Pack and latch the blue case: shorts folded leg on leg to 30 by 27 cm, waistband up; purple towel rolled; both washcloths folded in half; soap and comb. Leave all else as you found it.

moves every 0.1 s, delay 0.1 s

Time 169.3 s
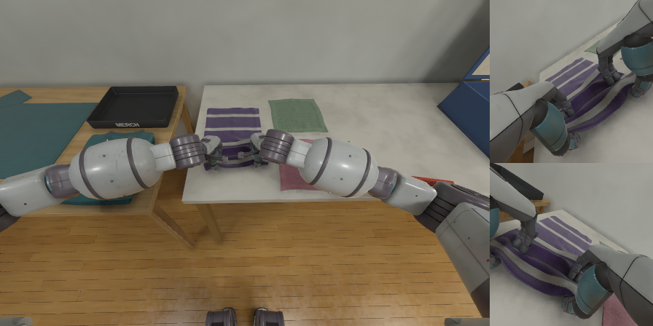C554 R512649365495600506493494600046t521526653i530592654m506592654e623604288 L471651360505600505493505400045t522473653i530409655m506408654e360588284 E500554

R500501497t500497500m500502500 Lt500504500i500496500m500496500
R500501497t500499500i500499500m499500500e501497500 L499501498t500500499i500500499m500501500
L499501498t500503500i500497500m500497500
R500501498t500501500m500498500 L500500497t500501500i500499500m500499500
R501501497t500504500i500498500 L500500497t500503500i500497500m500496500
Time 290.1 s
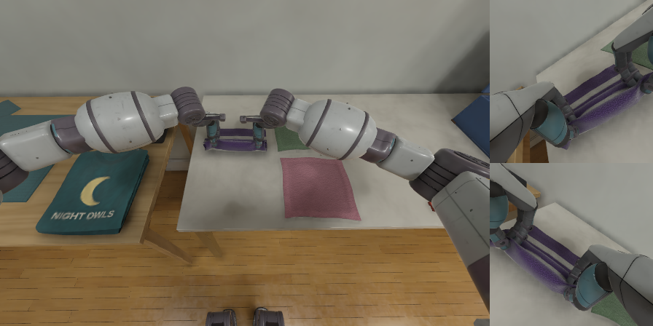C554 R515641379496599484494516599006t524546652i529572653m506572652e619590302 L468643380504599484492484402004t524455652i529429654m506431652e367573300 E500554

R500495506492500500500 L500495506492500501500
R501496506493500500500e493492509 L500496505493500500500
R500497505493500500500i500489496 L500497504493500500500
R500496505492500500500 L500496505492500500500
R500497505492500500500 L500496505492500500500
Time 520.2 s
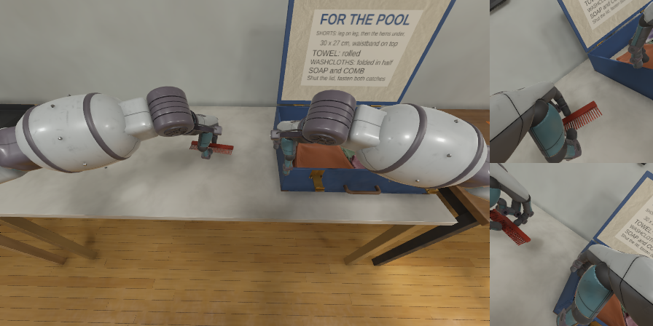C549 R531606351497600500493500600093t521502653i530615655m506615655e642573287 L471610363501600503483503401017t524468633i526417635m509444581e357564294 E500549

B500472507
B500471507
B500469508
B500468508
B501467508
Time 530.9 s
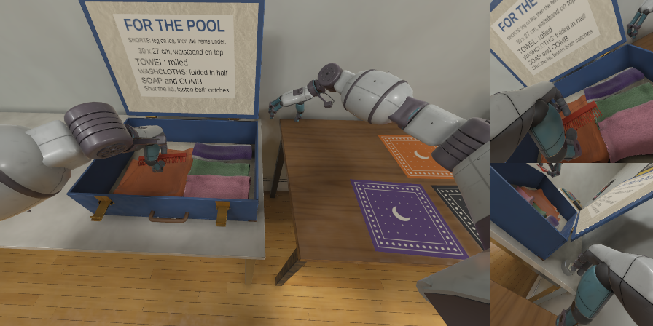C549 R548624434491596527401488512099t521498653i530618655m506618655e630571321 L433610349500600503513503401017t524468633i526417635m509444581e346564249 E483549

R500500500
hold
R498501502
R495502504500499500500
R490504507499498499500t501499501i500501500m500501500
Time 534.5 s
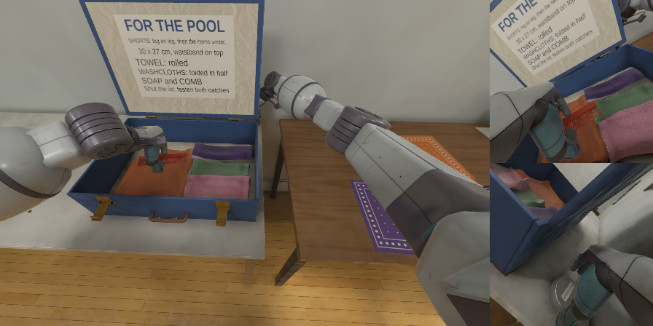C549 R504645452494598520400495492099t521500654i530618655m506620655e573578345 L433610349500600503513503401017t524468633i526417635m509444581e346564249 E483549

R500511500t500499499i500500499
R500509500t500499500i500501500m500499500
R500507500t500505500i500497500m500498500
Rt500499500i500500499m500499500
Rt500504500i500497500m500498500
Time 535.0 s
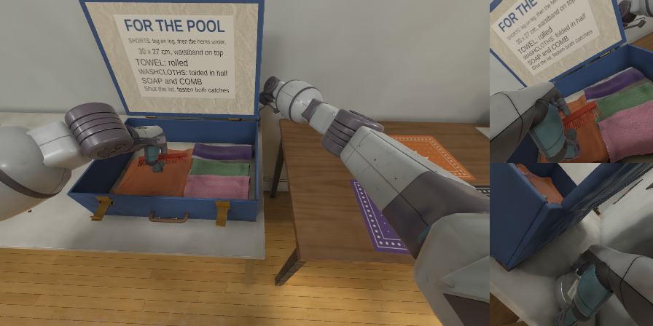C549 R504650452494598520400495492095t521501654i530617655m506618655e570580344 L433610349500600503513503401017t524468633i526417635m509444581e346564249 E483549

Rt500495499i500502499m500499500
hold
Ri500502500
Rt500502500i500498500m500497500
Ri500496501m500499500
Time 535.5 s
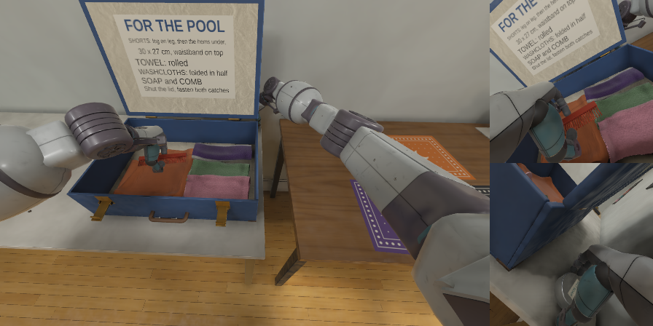C549 R504650452494598520400495492096t521500653i530616655m506616655e570580344 L433610349500600503513503401017t524468633i526417635m509444581e346564249 E483549

Rt500501500i500499500
Rt500501500i500499500m500499500
Rt500505501i500497500m500498500
Rt500500499i500500499m500499500
Rt500503500i500497500m500496500
hold
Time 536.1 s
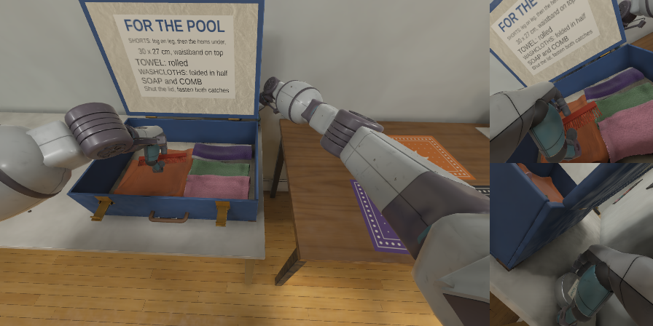C549 R504650452494598520400495492088t522505654i530612655m506614655e570580344 L433610349500600503513503401017t524468633i526417635m509444581e346564249 E483549

Rt500506501i500494501
Rt500500499i500499500
Rt500502500i500497500m500496500
Rt500502500
Rt500504500i500497500m500498500
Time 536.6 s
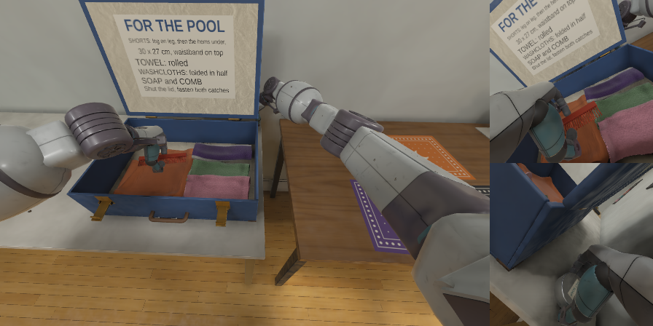C549 R504650452494598520400495492082t522507653i530608655m506610655e570580344 L433610349500600503513503401017t524468633i526417635m509444581e346564249 E483549

Rt499500500i500500499m500499500
Rt500501500i500499500m500498500
Ri500501500m500499500
Rt500503500i500497501m500497500
Rt500501500i500498500m500499500
Rt500506500i500494500m500497500
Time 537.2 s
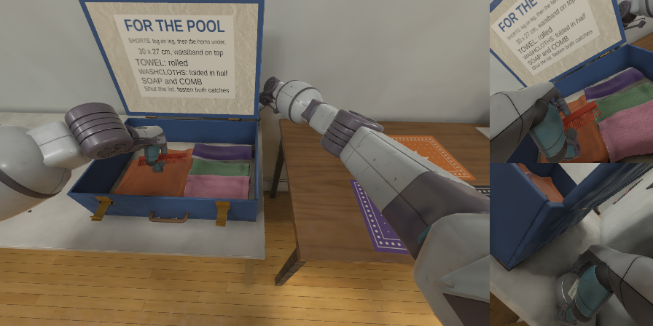C549 R504650452494598520400495492074t521510654i530605655m506605655e570580344 L433610349500600503513503401017t524468633i526417635m509444581e346564249 E483549

Rt501513499i500491499m500495499
Rt501518499i500488499m500494499
Rt501514499i500491499
Rt500515499i500490499m500495499
Rt501518498i500487499m500492499
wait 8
R500498500
R500496500
R501494500
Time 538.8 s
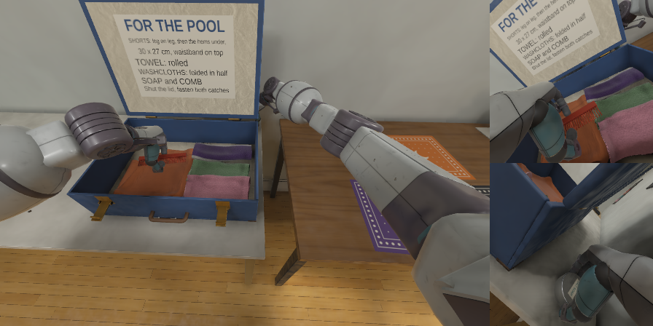C549 R504650452494598520400495492068t522513653i530601654m506602654e570580344 L433610349500600503513503401017t524468633i526417635m509444581e346564249 E483549

R501492500
R501490500
R501488500
R501489499
R500491500
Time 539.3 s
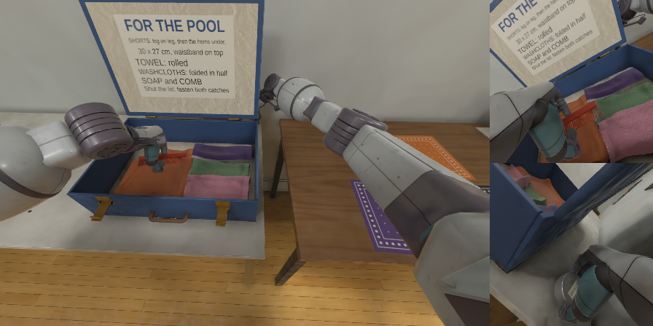C549 R504646452494598520400496492068t522513653i530601654m506602654e572578344 L433610349500600503513503401017t524468633i526417635m509444581e346564249 E483549

R500493500
R500494500
hold
hold
hold
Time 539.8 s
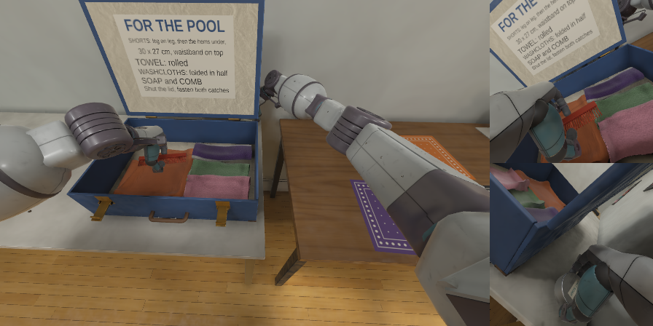C549 R504643452494598520400495492068t522513653i530601654m506602654e574577345 L433610349500600503513503401017t524468633i526417635m509444581e346564249 E483549

hold
R504497500
R509495499
R516492498e519495498
R521490497500501500500e523495497
R525487497e527495495
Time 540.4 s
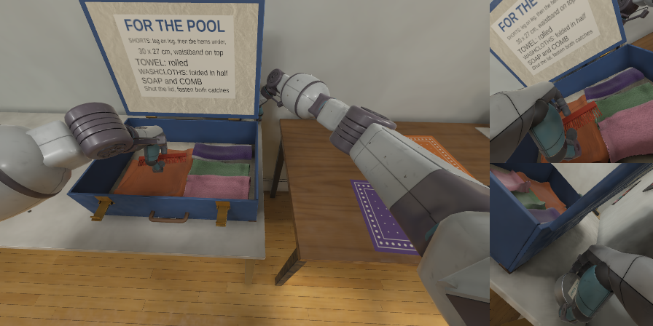C549 R507641451494598520400496492068t522513653i530601654m506602654e578577344 L433610349500600503513503401017t524468633i526417635m509444581e346564249 E483549

R526486496500501500500e527496494
R527487494500501500500e528496493
R525486494500501500500e527496492
R526486493500502500500e528495492
R526489492
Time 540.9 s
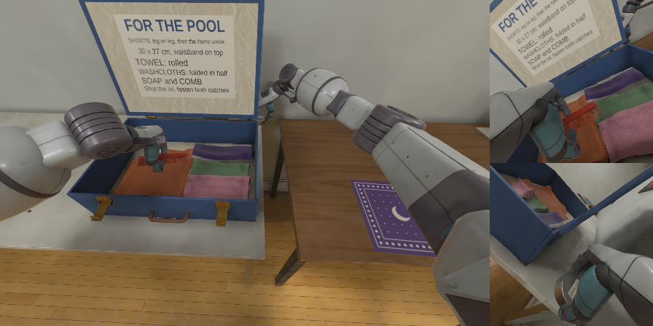C549 R520635449495598521400496494068t522513653i530601654m506602654e592574341 L433610349500600503513503401017t524468633i526417635m509444581e346564249 E483549

R527486491500502501500
R528486489499502501500
R529486487499502500500
R529485486500502500500
R526486484500502500500
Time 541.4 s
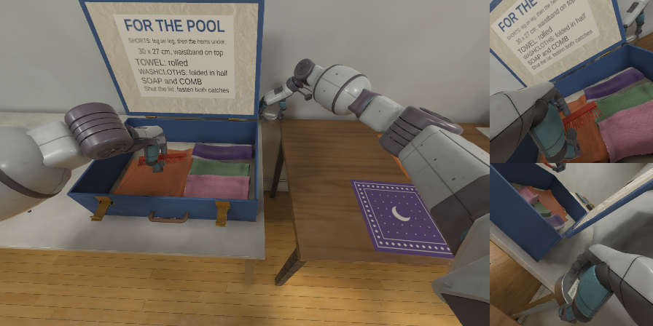C549 R534628443495598521400496498068t522513653i530601654m506602654e607572335 L433610349500600503513503401017t524468633i526417635m509444581e346564249 E483549

R523487483500503500500e531492484
R515487482e527491486
R510487482499502500500
R503487480499502501500
R500486479500503501500
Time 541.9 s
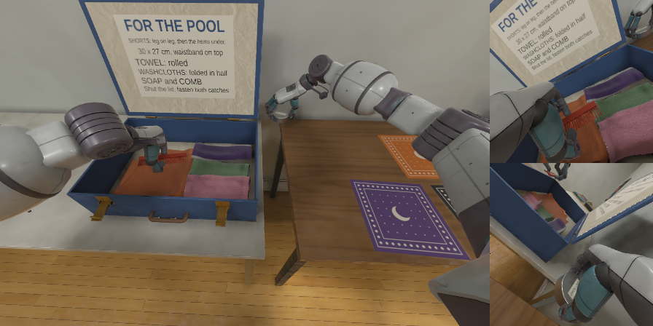C549 R544622435497598521400496502068t522513653i530601654m506602654e621569328 L433610349500600503513503401017t524468633i526417635m509444581e346564249 E483549

R498486476500502500500
R498486473500502500500
R498487471499502500500
R498487469499502500500e522490483
R497487469499502501500e521488484
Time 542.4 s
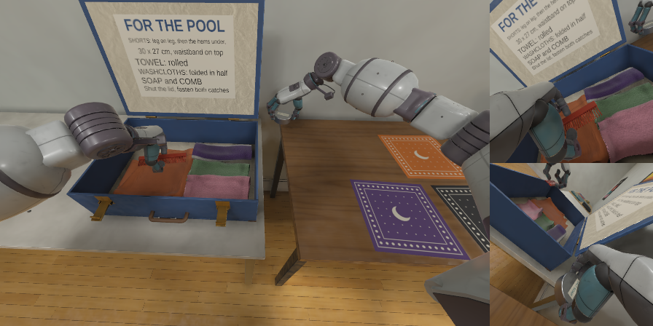C549 R543615422497598522400496506068t522513653i530601654m506602654e632566320 L433610349500600503513503401017t524468633i526417635m509444581e346564249 E483549

R498487469500502501500
R498489469500502500500
R497490469500502500500
R496491470499502500500
R496493472499502501500
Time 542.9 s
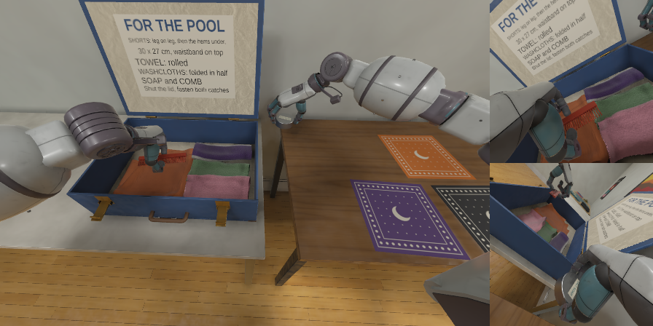C549 R542609406498598522401496510068t522513653i530601654m506602654e642560311 L433610349500600503513503401017t524468633i526417635m509444581e346564249 E483549

R496495475
R495497477500501500500
R491497478500501500500
R487497477499501500500
R482498477
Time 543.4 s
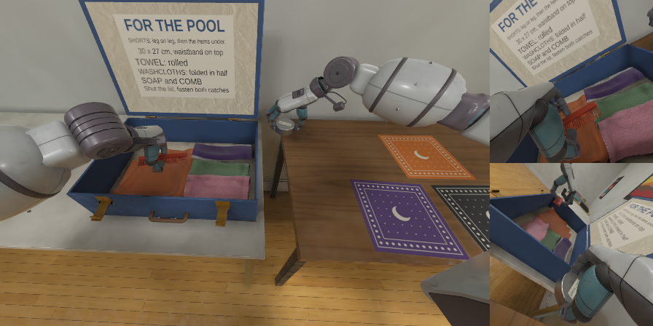C549 R539607393499598522401496513068t522513653i530601654m506602654e648558305 L433610349500600503513503401017t524468633i526417635m509444581e346564249 E483549

R478498478e499498502
R474499479
R472498481500501500500
R469498482
R468498483500501501500
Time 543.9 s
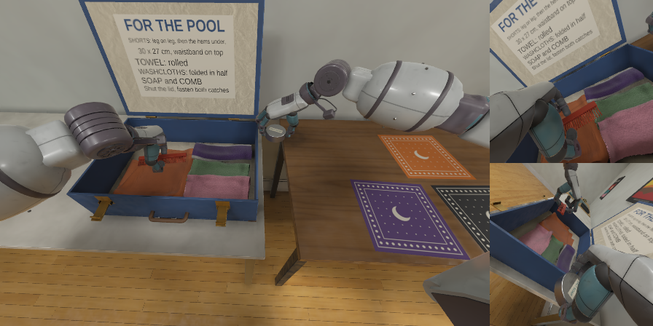C549 R528607382499598521401496514068t522513653i530601654m506602654e647558307 L433610349500600503513503401017t524468633i526417635m509444581e346564249 E483549

R468499485
R468500488
R469499491500500500500e483505517
R470500493500501500500
R471501496
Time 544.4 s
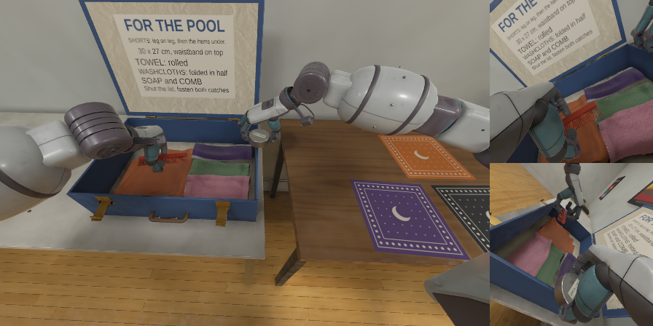C549 R512606376499598521401496515068t522513653i530601654m506602654e639562314 L433610349500600503513503401017t524468633i526417635m509444581e346564249 E483549

R470503497
R469504498
R468507498
R467510498
R468511499
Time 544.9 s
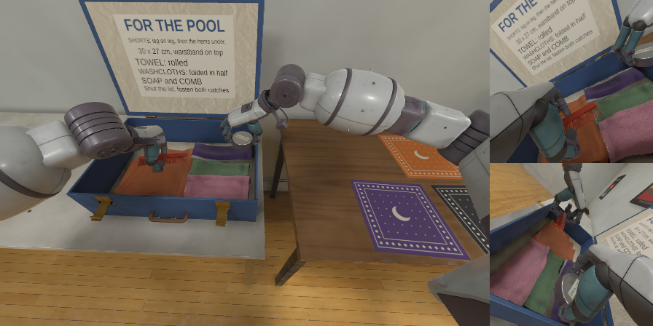C549 R497608374499598521401496516068t522513653i530601654m506602654e628567323 L433610349500600503513503401017t524468633i526417635m509444581e346564249 E483549

R470512499e476509514
R473513500
R478515500
R483517499500499500500
R486520500
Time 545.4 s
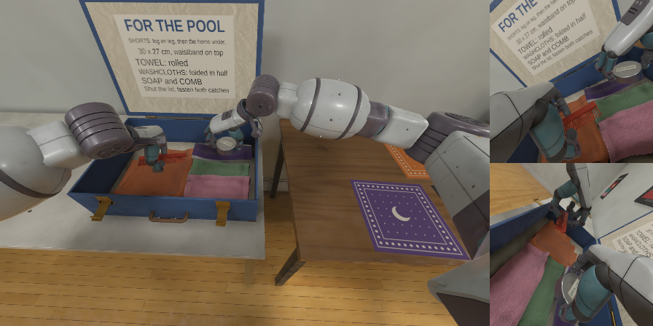C549 R482615374499598521401496516068t522513653i530601654m506602654e617572330 L433610349500600503513503401017t524468633i526417635m509444581e346564249 E483549

R487524500501498501500
R490529500
R493531500500498500500
R495531499
R498531500e497510498
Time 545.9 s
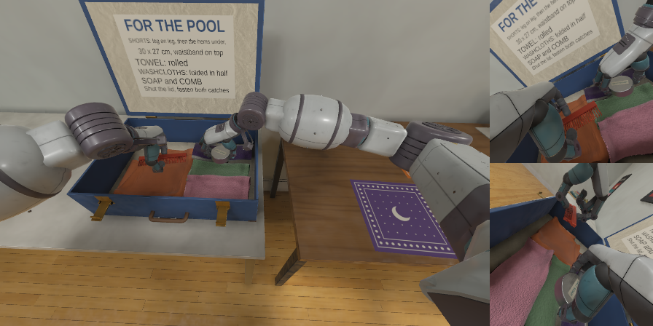C549 R476628375498598521401495514068t522513653i530601654m506602654e611579330 L433610349500600503513503401017t524468633i526417635m509444581e346564249 E483549

R500527501
R500524500
R500519500
R500514500
R500507500
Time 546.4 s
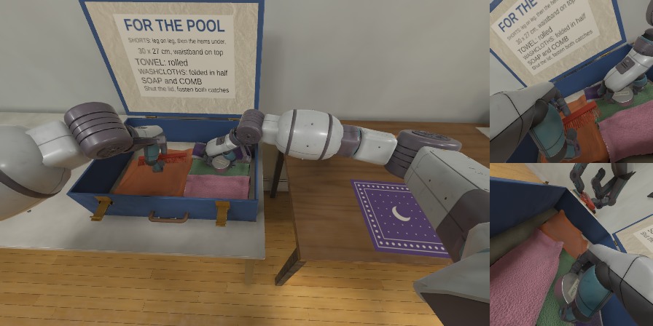C549 R476641375498598521401496513068t522513653i530601654m506602654e610584329 L433610349500600503513503401017t524468633i526417635m509444581e346564249 E483549

hold
hold
hold
hold
hold
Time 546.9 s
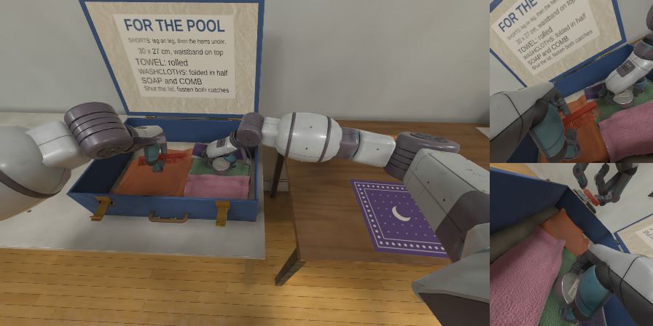C549 R476643375498598521401495513068t522513653i530601654m506602654e610585328 L433610349500600503513503401017t524468633i526417635m509444581e346564249 E483549

hold
hold
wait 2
R500501500t500519498i498488499m501494499
hold
R500503500
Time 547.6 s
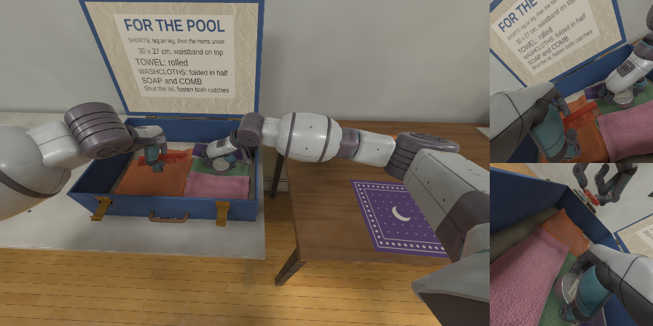C549 R476643375498598521401495513068t522513653i529601654m506602654e610585328 L433610349500600503513503401017t524468633i526417635m509444581e346564249 E483549

R500503500
R500505500
R500504500
R500503500
R500502500
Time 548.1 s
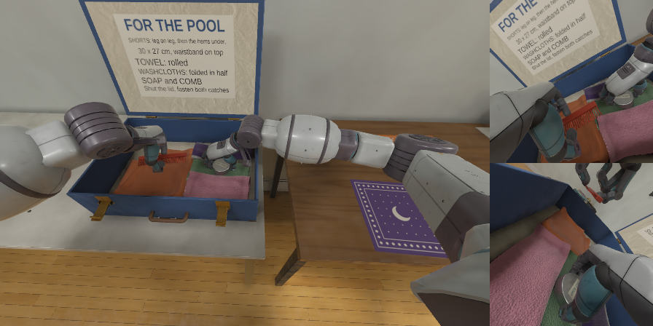C549 R476645375498598521401495513068t521513653i529601654m506602654e610586328 L433610349500600503513503401017t524468633i526417635m509444581e346564249 E483549

hold
hold
hold
R500501500
hold
R500501500
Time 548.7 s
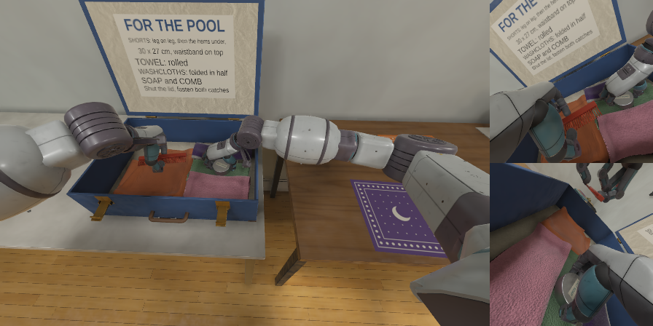C549 R475646375498598521401495513068t521513653i529601654m506602654e610586328 L433610349500600503513503401017t524468633i526417635m509444581e346564249 E483549

hold
hold
R500501500
R500502500
hold
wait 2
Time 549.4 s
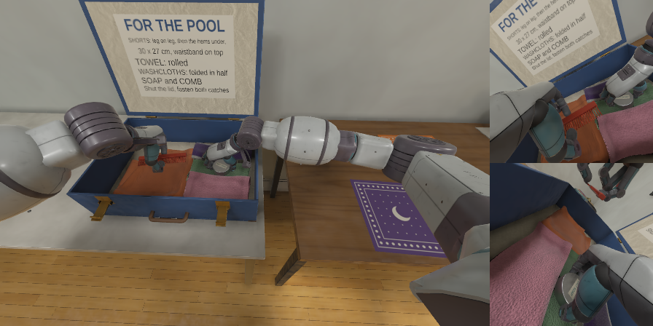C549 R475646375498598521401495513068t521513653i529601654m506602654e610587328 L433610349500600503513503401017t524468633i526417635m509444581e346564249 E483549

R501501500
R501502500
hold
Rt501519498i501487499m500492499
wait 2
Rt501517499i500489499m500493499
R500501500t501510500i500494500m500497500
Rt500501500i500501500m500501500
Rt500499500i500503500m500502500
Rt500499500i500503500m500502500
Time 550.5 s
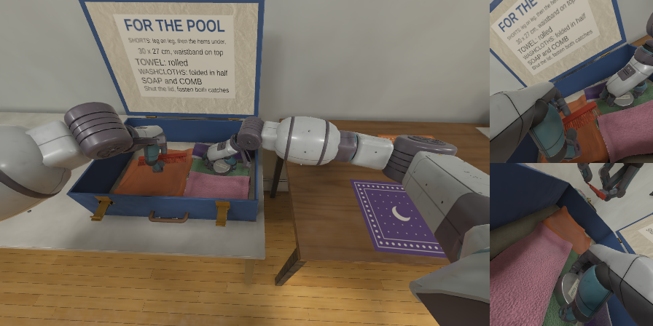C549 R476647375498598521401495513069t521512653i530602655m506603655e610587328 L433610349500600503513503401017t524468633i526417635m509444581e346564249 E483549

hold
Rt501497500i500503500m500503500
Rt501496500m500503500
Rm500502500
Rt500499500
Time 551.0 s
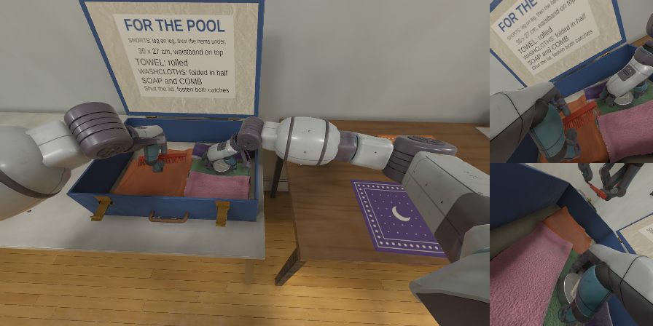C549 R476647375498598521401496513076t522510653i530606655m506607655e610587328 L433610349500600503513503401017t524468633i526417635m509444581e346564249 E483549

Rt500498500i500503500m500503500
Rt500498500
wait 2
Rt500497500i500503500m500503500
Rt500496500
Rt500497500
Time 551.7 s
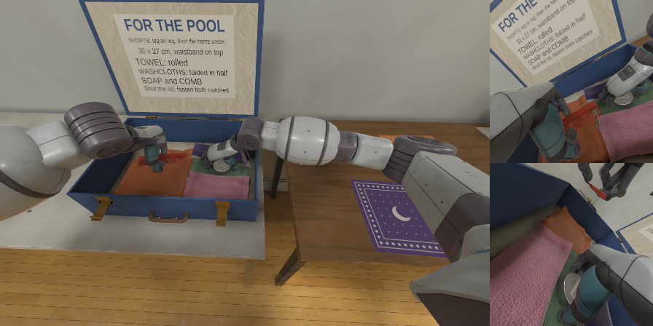C549 R476647375498598521401495513085t522506653i530611655m506611655e610587328 L433610349500600503513503401017t524468633i526417635m509444581e346564249 E483549

hold
Rt500497500i500503500m500503500
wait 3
Rt500499500
hold
hold
R500494500
R500488500i500501500m500501500
R500480500
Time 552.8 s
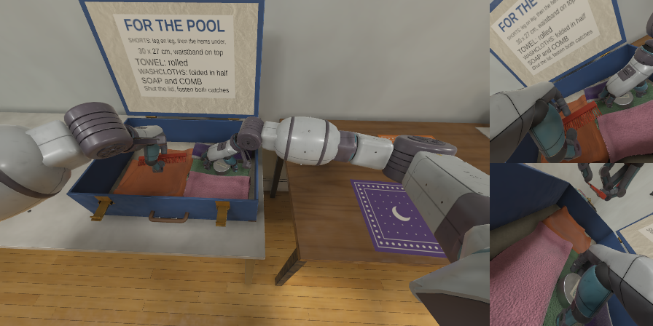C549 R476646375498598521401496513094t521500653i530615655m506615654e610587328 L433610349500600503513503401017t524468633i526417635m509444581e346564249 E483549

R500476500t500499500i500502500m500501500
R499471500m500501500
R499469498t500501500i499500500m500499500e502484506
R502467497500503500500t500504500i499497500
R504465497500506500500t500501500i500499500
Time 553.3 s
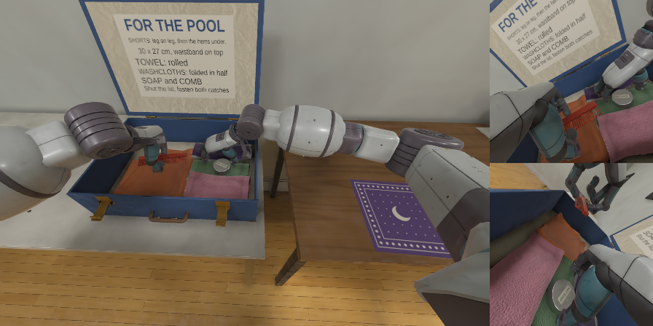C549 R476634374498598521401495513096t521500653i530616655m506616654e611582330 L433610349500600503513503401017t524468633i526417635m509444581e346564249 E483549

R507466496500508499500t500501500
R509465496500508500500t500505500i500497500m500497500
R512470495500508500500t500501500i500499500m500499500
R513476495499508500500t500503500i500496500m500496500
R514481495498509500500t500504500m500498500
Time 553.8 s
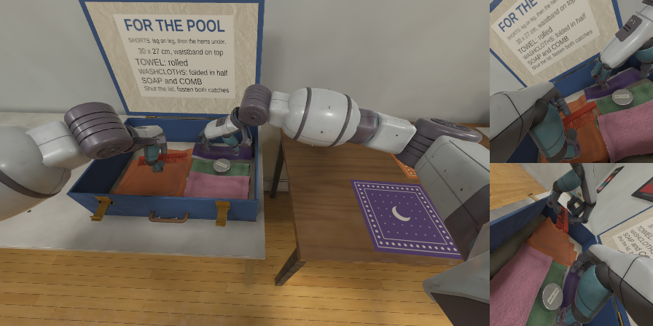C549 R479617372501598522403495525088t522504653i530613655m506613655e614575330 L433610349500600503513503401017t524468633i526417635m509444581e346564249 E483549

R514486495497510501500t500501500i500499500m500499500
R515489495497511501500t500502500i500497500m500497500
R517490495497511501500t500503500m500498500
R518489495496511501500t500501500i500499500m500499500e514491493
R520490495496511501500t500503500i500497500m500497500e516490492
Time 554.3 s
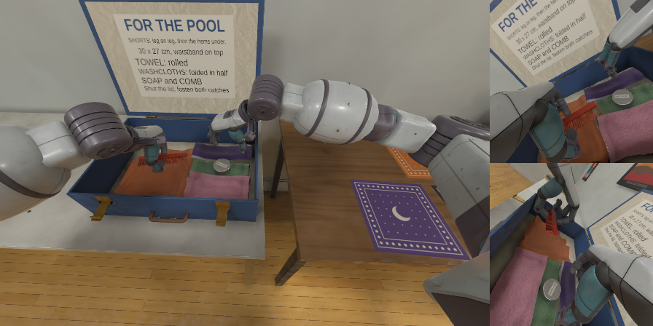C549 R487610369503599517410495542082t522507653i530609655m506610655e620573327 L433610349500600503513503401017t524468633i526417635m509444581e346564249 E483549

R521490495497511501500i500498500m500499500
R522493494496510501500t500507500i500495500m500497500
R523492494496510501500t500502500i500498500m500498500
R525493494496511501500t500503500i500496500m500495500
R526494494497511501500i500499500m500499500
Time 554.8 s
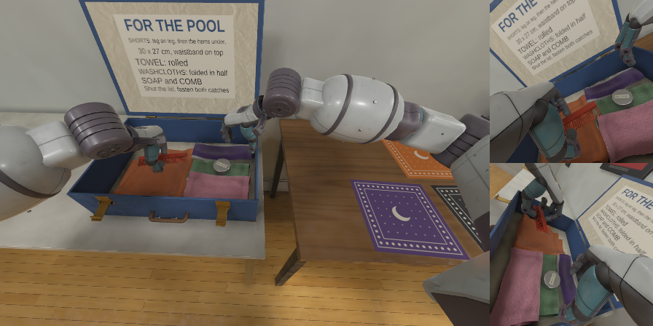C549 R498605366503599510419496559073t522513653i530605655m506607655e629568322 L433610349500600503513503401017t524468633i526417635m509444581e346564249 E483549

R527495494497511501500t500506500i500496500m500498500
R528496494496510501500t500502500i500498500m500498500
R529496494496510501500m500499500
R528497494497510501500t500506500i500495500m500496500
R526499494497509501500t500501500i500497500m500497500
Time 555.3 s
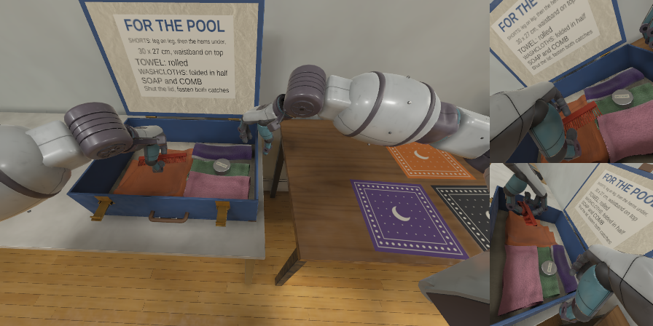C549 R512603363501600504432498573067t522516653i530602655m506604655e639564313 L433610349500600503513503401017t524468633i526417635m509444581e346564249 E483549

R521499496497507501500i500499500m500499500
R516500497498505501500i500501500m500498500
R508500499
hold
hold
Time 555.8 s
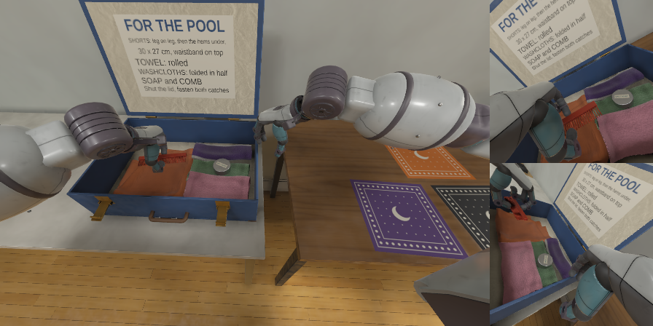C549 R521602361499600500440500580063t522517653i530599655m506600655e647560306 L433610349500600503513503401017t524468633i526417635m509444581e346564249 E483549

hold
hold
L506500500
L512500501500501500500
L520501502500502500500
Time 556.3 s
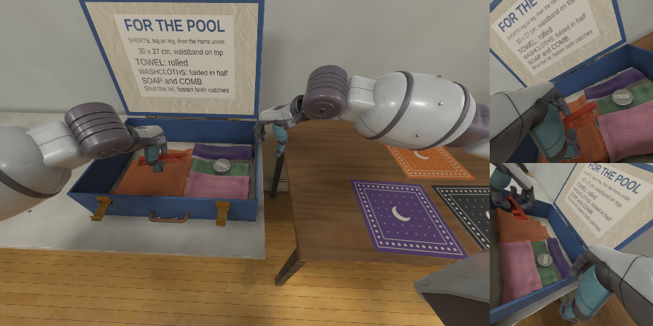C549 R521602361500600500440500580063t522517653i530600655m506600655e647561306 L435610349500600503513503401017t524468633i526417635m509444581e347564251 E483549

L524502502500503500500
L529504502500503500500
L530505502500503500500e513505522
L529506502500504500500
L527506503500504500500
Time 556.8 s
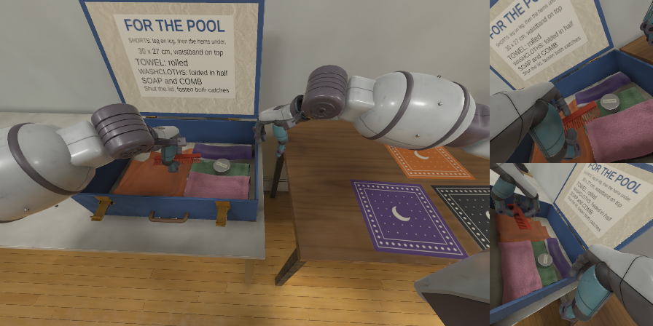C549 R521602361500600500440500580063t522517653i530600655m506600655e647561306 L446611349500600503509503400017t524468633i526417635m509444581e351567259 E483549

L525508502500503500500
L524509502500503500500
L522510501500504500500
L519511501500504500500e509505511
Re501496500 L517514501
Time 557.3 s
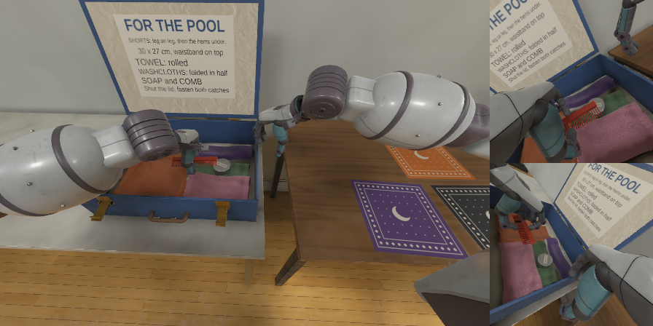C549 R521602361500600500440500580063t522517653i530600655m506600655e647561306 L459615351500600502502502400017t524468633i526417635m509444581e358571267 E483549

L516518501500502500500
L516522501500502500500
L515526500500503500500
L513529500
L511529500501503499500e507515500
